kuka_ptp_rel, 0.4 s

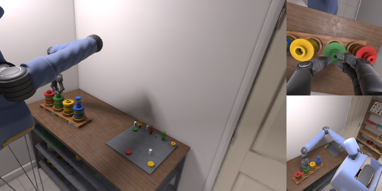R joints 103 1 -108 102 -69 9 101, 627 212 207, 0 3 -100, 1 100 3, 10, tips 0 -17 176, 15 16 178, -15 15 178. Torso joints 800. Base. Camera -346 -1066 951, 82 38 -44, 46 -88 10

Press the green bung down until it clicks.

PTP_REL {A1 -0.19, A2 -0.22, A3 -0.81, A4 -0.09, A5 0.78, A6 -0.32, A7 0.07}
GRIP(1.6)
SET_thumb({thumb_x 0.0, thumb_y 2.1, thumb_z -1.2})
SET_index({index_x 0.0, index_y -2.5, index_z -1.2})
SET_middle({middle_x 0.0, middle_y -2.0, middle_z -1.2})
SET_torso({t1 -0.9})
